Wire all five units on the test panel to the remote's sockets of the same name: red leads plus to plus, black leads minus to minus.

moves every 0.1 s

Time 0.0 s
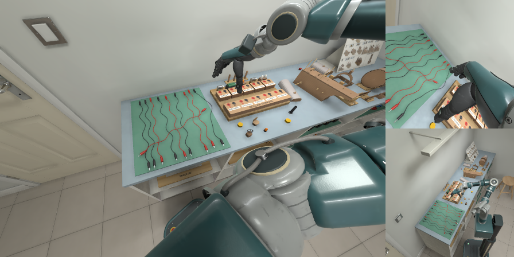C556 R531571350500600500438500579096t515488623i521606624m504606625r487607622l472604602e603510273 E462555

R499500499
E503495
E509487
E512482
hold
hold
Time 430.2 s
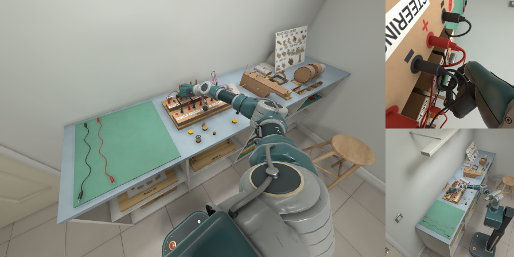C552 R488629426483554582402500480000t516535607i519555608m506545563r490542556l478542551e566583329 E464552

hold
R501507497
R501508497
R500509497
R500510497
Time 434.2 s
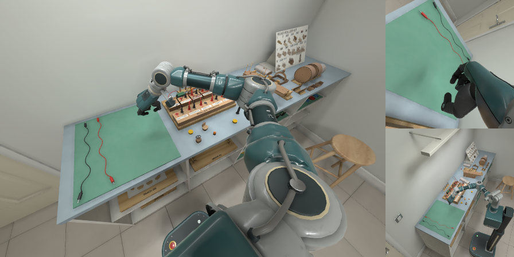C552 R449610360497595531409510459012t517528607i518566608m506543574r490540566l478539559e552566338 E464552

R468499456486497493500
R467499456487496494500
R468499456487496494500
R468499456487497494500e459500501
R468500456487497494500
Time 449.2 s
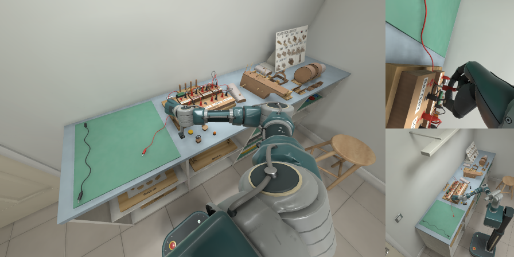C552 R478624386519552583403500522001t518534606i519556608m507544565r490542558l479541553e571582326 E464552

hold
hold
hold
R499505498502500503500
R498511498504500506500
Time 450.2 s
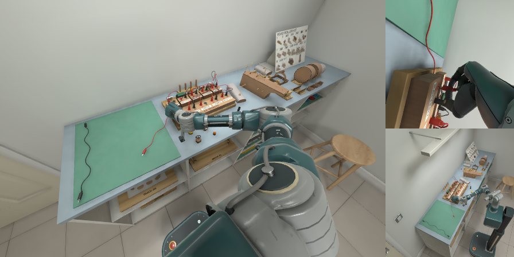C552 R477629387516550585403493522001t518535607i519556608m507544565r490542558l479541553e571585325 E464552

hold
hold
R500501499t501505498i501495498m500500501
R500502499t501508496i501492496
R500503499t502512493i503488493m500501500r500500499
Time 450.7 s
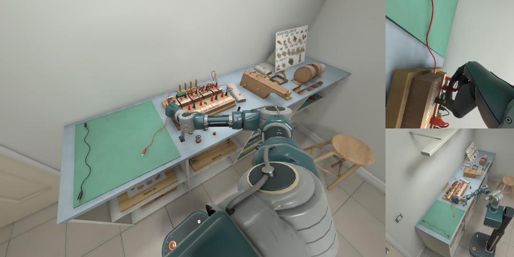C552 R477629387516550585403493522000t518535606i518556608m507544566r490542558l479541553e571585325 E464552

R500504499t502515491i503486491m500501498l500500499
R500504499t503517490i504484489r500501498l500501499
R500504498t503519489i504482488
R500504498t503521487i505480486m500500499
R500504498t503523485i505479484l500500499
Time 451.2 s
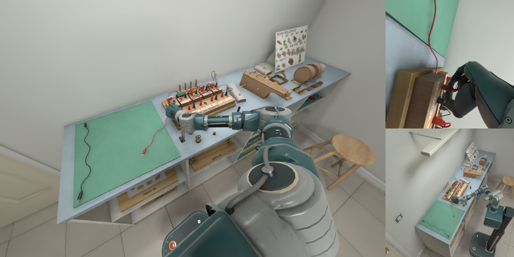C552 R477630387516550585403493522000t518535606i519556608m507545563r490543556l478542551e571585325 E464552

R501505499
R501506499
R502506499
R502507498
R502507497
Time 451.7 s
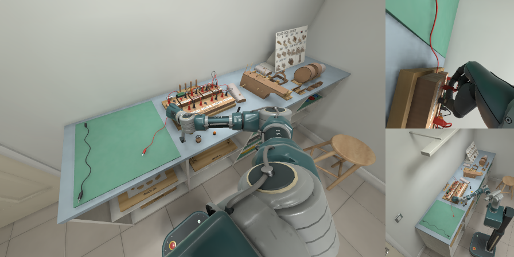C552 R478631387516549585403493522000t518536606i518556608m507545563r490543556l478542551e572586325 E464552

R501508496
R500509497
R500509498i506478482
R500508499
R500507499
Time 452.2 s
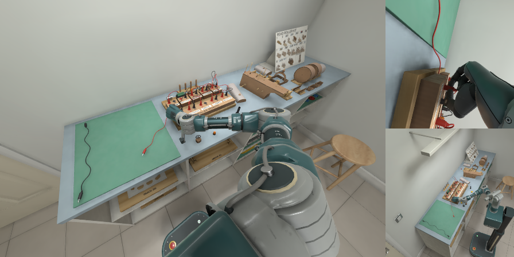C552 R478632387516550585403493522000t516536606i518557609m507545563r490543556l478542551e571587325 E464552

R501508500
R502509500
R502509499
hold
R501505499
R500501499
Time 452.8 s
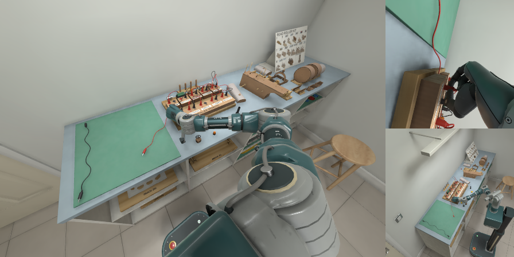C552 R478632387516550585403493522000t516536606i518557609m507545563r490543556l478542551e571587325 E464552

R500500499
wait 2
R500501499t503512494i503487492
Rt499500500i500499500
Rt500499500i500501500
R500499499t500498500i500502500
R500491498t501498500i500502500
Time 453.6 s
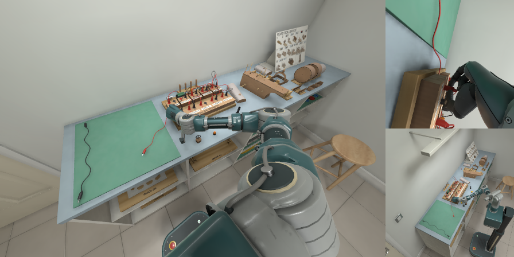C552 R478632387516550585403494522002t516534606i518558609m507545563r490543556l478542551e571587325 E464552

R500482497t500497500i499503500
R499474495t500493501i499509499m500499504r500498503l501499503
R498469494499500500500t501495501i499507499m500498507r500499503l500499503
R495465491493500501500t501497500m500498507r500498506l501498506
R492464487487500503500m499500506r500499505l500499504
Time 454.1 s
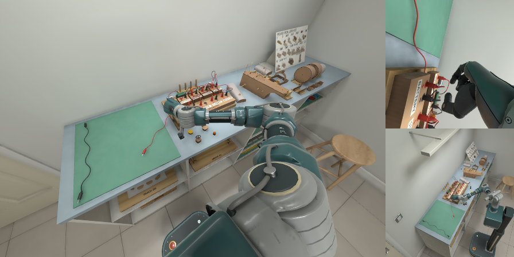C552 R477619384516554583403494523012t517528607i517566608m507543570r490541560l478540554e573581326 E464552

R487471481483499503500m499501504r500500504l500500503
R484481477482499503500r500500502l500500502e493486509
R482488476481499503500m500500502r500500502
R482493474481499504500i500499500
R481495473482499504500r500500502l501500501
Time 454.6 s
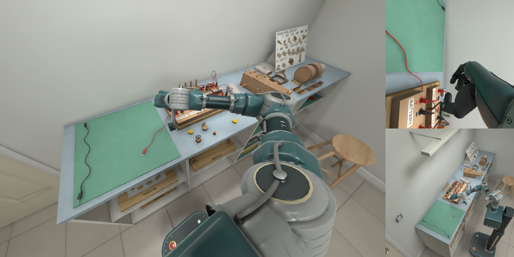C552 R468610372510579561403495523012t517528606i517567608m506543574r490541565l478540558e569575330 E464552

R480497472482500503500r500499501
R479497472481500503500
R480499472481499504500
R481499473482499504500
R481500474482499504500
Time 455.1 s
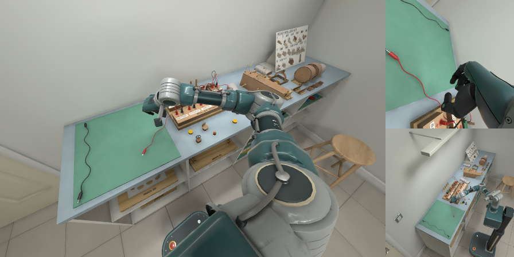C552 R458610356504595531403496523012t517528606i517566608m506543574r490540566l479540559e560576334 E464552

R481503475481499503500
R483507477481500503500
R485511479482500504500
R487514482482499504500
R489519485482499504500
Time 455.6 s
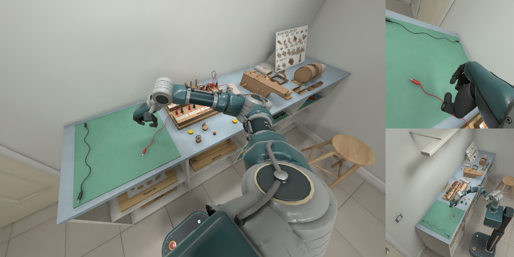C552 R449615344497600497403498523012t517528606i517566608m506543574r490540566l479540559e554581334 E464552

R490524487481499503500
R492529490481499503500
R493532493482500504500
R495534494482500504500
R496534494483500504500e494518492
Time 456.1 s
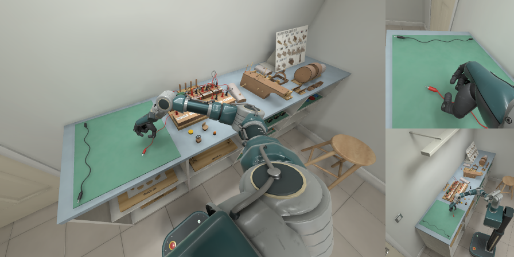C552 R444630338491592463402500522012t517528606i517566608m506543574r490540566l479540559e551591331 E464552

R496530495488500503500
R498523497494500501500
R499512497
R500503499500500500500
R500500499
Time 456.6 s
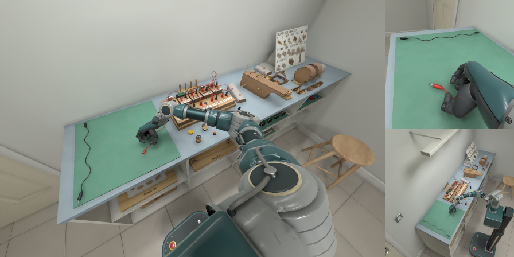C552 R443640336489587452402500522012t517528606i517566608m506543574r490540566l479540559e549596328 E464552

hold
hold
hold
R497503493
R494507488500499500500
R492511484
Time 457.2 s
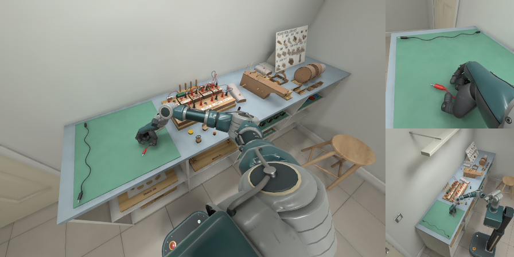C552 R442642334490587451402500521012t517528606i517566608m506543574r490540566l479540559e548597328 E464552

R492512484500499500500
R495512488500499500500
R497511494
R499510497
R499509497
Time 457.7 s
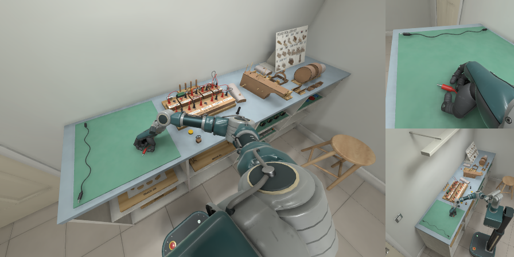C552 R440648330490587451402500520012t517528606i517566608m506543574r490540566l479540559e546600326 E464552

R500506498
hold
hold
Rt499504501i500496501
hold
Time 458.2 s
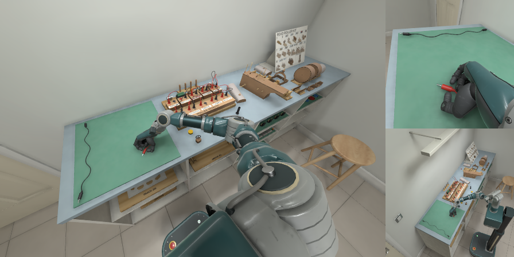C552 R439649330490587451402499520011t518528606i518565607m506543574r490540566l479540559e546600327 E464552

Ri500496501
Rt499503500i500495500
Rt499503500
Ri500495500
Rt499503501i500496501
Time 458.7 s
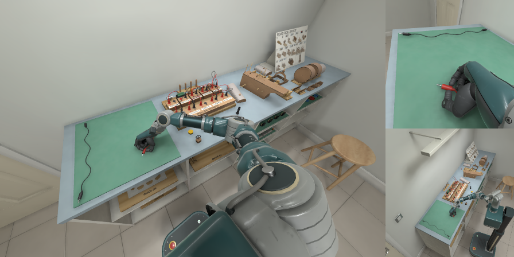C552 R439649330489587451402499520003t519533606i518558607m506543574r490540566l479540559e546600326 E464552

Rt499503501i500496501
Rt499499500i500500501
Rt499501499i500498499m500500499r500500499
Rt500505497i501495497m500500497r500500497l500500498
R502505497t500507497i501494497
Rm500500497r500500497l501500497
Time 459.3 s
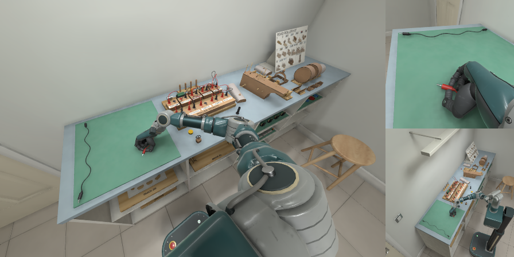C552 R439649330490587451402499520000t519535605i519557606m506543572r490540564l479540557e546600326 E464552

Ri501494498m500500497r500500497
Rm500500497r500500497l501500498
Rt499506498m500500497r500500497l500500498
hold
R501501498m500500497r500501497l500500498
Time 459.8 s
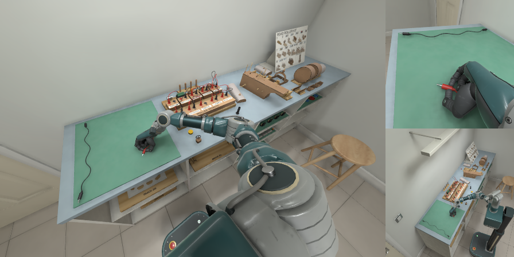C552 R439649330490587451402500520000t519535605i519557606m506543567r490540559l479540554e546600326 E464552

R502495498
R502487499501500499500m500500497l500501498
R503480502503500500500i501494498m500501498r499501499
R506472508506500499500t501503499i501496499m500501498
R510463514510499498500i501497499m500501500r500502499l500501500
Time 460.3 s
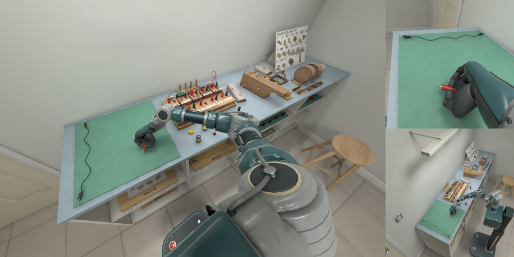C552 R442639333491590457402500520001t518535606i519556608m506544563r490541557l478541552e548597328 E464552

R512455518512499498500r500502500e511472513
R513452520513500497500t500504498i500496498
R514451521514500497500t500505498i500495498r500501500
R514451520514500497500t501506497i501494497m500500499r500500499l500500499
R514451520514500497500t501507497
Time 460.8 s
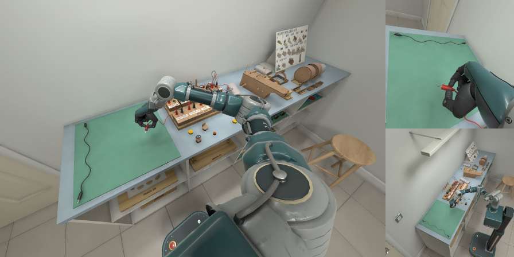C552 R449613345496598481402499520001t518535606i519556608m506545563r490543556l478542551e554582334 E464552

R514451521514500497500i501493496
R514451521514499497500
R514452521514499497500i501493497
R515454522514500497500i501494497
R517455525514500497500t500504499i501496499e505476503
